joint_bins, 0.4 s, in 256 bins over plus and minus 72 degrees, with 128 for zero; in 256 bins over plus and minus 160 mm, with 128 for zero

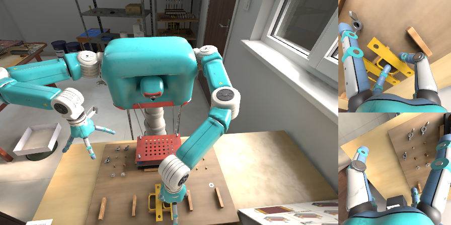R joints 73 77 -65 135 94 -86 53, 338 -268 145, 0 0 -100, 93 36 0, 126, tips 0 -73 123, 96 0 109, 0 72 123, -91 0 113. L joints 89 17 -88 54 -85 75 141, 554 43 38, 0 0 -100, 3 100 0, 29, tips 0 21 123, 94 0 110, 0 -21 123, -95 0 110. Torso joints 378. Base. Camera 767 -1 671, -73 10 -67, 12 99 1

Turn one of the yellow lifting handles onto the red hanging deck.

128 128 128 128 128 128 128 199 128 137 128 128 128 128 128 116 128 127 128 128 128 128 128 128 128 128 128 30 128 124 128 127 128 129 128 133 128 128 128 128 128 128 128 128
